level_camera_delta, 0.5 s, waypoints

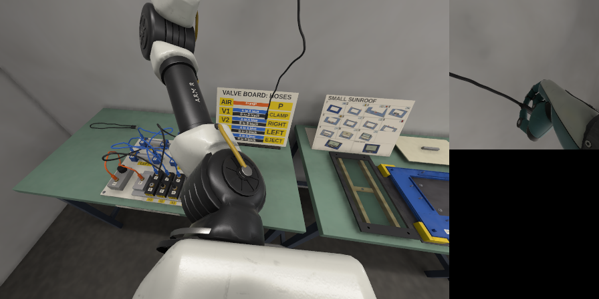R 172 -145 532, 75 -13 65, -66 -20 72, 1, tips 18 35 106, 19 57 107, 7 45 63, -10 43 55, -22 42 50. Base. Head -85 49. Camera 679, 0 76 65, 100 0 0

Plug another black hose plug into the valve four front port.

R504499501500500500499t503520488i504481488m500499500r500500500l500500500 B435589592
